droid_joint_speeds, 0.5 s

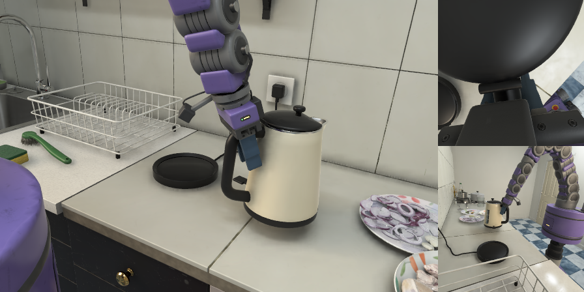R joints 2 12 -6 29 -10 3 44, 553 -42 166, 30 -16 -94, -48 -88 0, 28. Torso joints 169. Camera 53 -425 455, 67 63 -39, 69 -72 4

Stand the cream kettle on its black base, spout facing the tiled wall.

[-0.24, -0.02, 0.05, 0.01, -0.08, -0.01, -0.13, 1.00, 0.000]
